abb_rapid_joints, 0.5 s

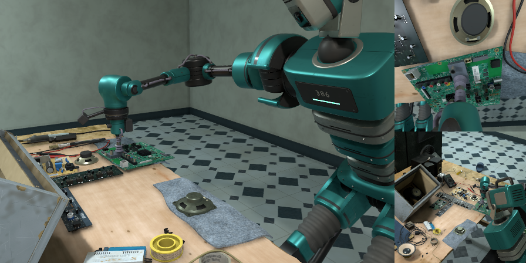R joints 102 81 -73 106 85 -85 18, 442 -450 724, 0 1 -100, 11 -99 -1, 40. Torso joints 249. Camera 730 459 1040, -50 -82 -27, -85 52 -1
MoveAbsJ [102.5,81.4,-72.6,106.2,85.4,-85.2,17.9], vmax, fine, tool0;
g_MoveTo 40.0;
Set_torso [248.9];

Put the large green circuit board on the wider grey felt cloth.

MoveAbsJ [108.8,84.6,-65.0,110.1,91.6,-97.9,18.7], vmax, fine, tool0;
